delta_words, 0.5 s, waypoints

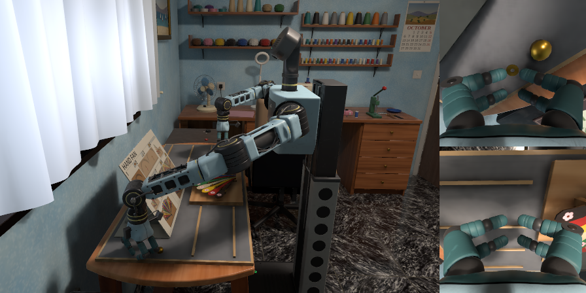R 20 550 1630, 0 100 0, -3 0 -100, 13, tips 19 -15 109, 19 14 109, -19 15 109, -19 -15 109. L -242 658 842, 0 100 0, 75 0 -67, 16, tips 19 16 109, 19 -16 109, -19 -16 109, -19 16 109. Base. Camera 662, 0 32 95, 100 -1 0

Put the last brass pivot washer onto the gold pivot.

R right 0 tipaway 0 open 1t500500500i500500500m500500500r500501500 L right 0 tipaway 0 close 9t500495500i500504500m500504500r500496500 B500500500
